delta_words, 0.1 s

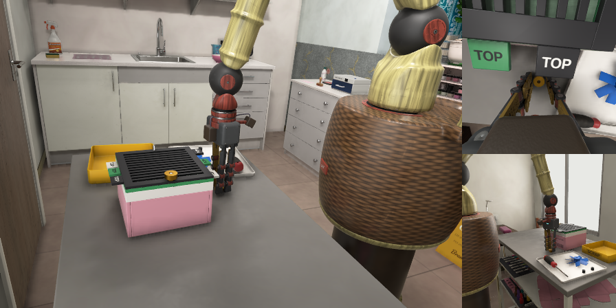R -3 406 796, 0 100 0, -52 0 85, 32. Camera 434, 3 37 93, 100 -7 0

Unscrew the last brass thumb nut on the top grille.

R right 0 tipaway 0 open 8
